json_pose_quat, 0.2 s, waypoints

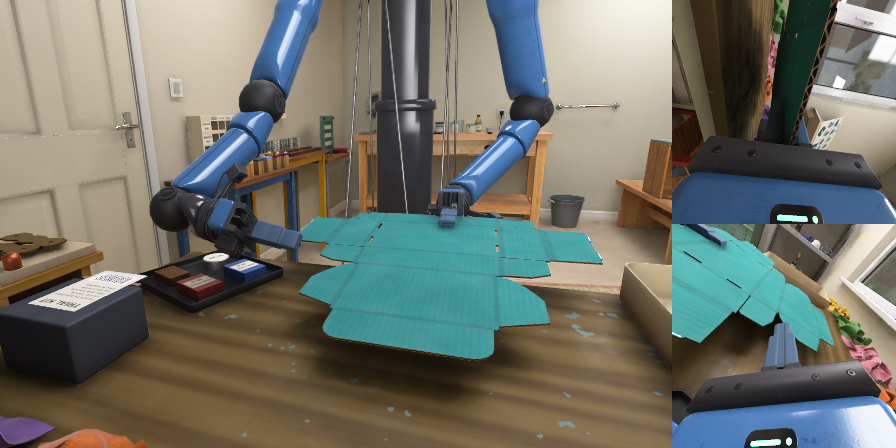R 552 -102 100, 5 98 -17, 77 7 64, 0. L 370 129 87, 100 -5 -1, 1 0 100, 6. Base. Camera 1119 135 288, -93 -27 -26, -27 96 -2
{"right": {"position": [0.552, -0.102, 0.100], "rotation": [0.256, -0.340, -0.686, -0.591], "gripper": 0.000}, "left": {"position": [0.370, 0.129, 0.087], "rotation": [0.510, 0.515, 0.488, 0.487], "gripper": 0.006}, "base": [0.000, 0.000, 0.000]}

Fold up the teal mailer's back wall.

{"right": {"position": [0.551, -0.102, 0.100], "rotation": [0.255, -0.340, -0.687, -0.589]}, "left": {"position": [0.370, 0.128, 0.120], "rotation": [0.512, 0.513, 0.486, 0.489], "gripper": 0.000}}
